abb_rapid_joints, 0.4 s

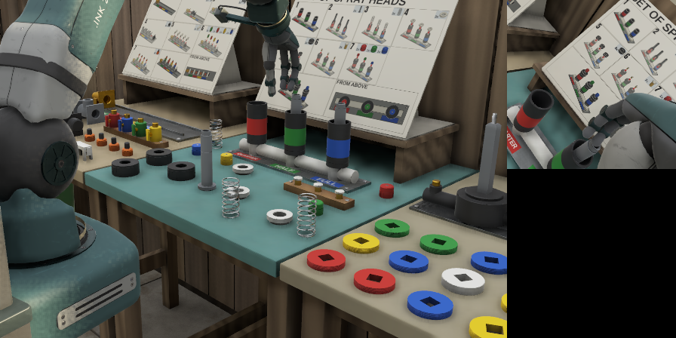R joints -5 27 87 28 2, 703 67 182, 3 3 -100, 100 4 3, 46, tips 15 16 124, 24 77 125, 7 78 125. Torso joints 526. Base. Camera -337 -580 413, 78 53 -32, 57 -82 1
MoveAbsJ [-4.5,27.1,86.7,27.7,2.4], vmax, fine, tool0;
g_MoveTo 46.2;
Set_thumb [14.7,16.4,124.5];
Set_index [24.1,77.3,125.1];
Set_middle [6.5,77.8,125.4];
Set_torso [526.1];
Set_base [0.0,0.0,0.0];

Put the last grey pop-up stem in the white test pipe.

MoveAbsJ [-8.6,14.9,107.3,20.2,0.9], vmax, fine, tool0;
g_MoveTo 45.7;
Set_thumb [14.8,16.5,124.5];
Set_index [24.2,76.9,125.0];
Set_middle [6.3,77.0,125.3];
